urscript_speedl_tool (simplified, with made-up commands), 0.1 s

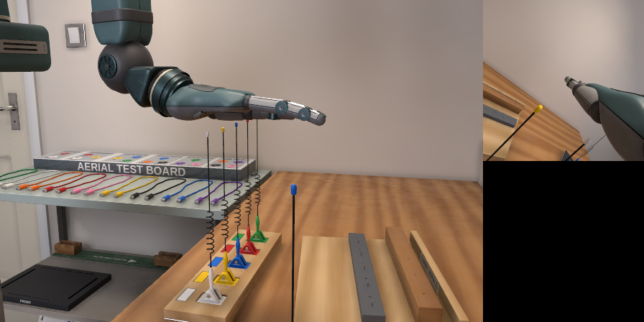R 19 123 592, 41 88 -23, 77 -47 -42, 30, tips 55 104 75, 27 143 97, 4 153 102. Base. Camera 342, 0 19 98, 100 1 0

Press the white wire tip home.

speedl(in_tool([0.000, 0.000, 0.000, 0.01, 0.00, 0.04]), a=5)
rq_move(175)
set_thumb([0.000, 0.000, 0.000])
set_index([0.000, 0.000, 0.000])
set_middle([0.000, 0.000, 0.000])
set_base([0.000, 0.000, 0.00])
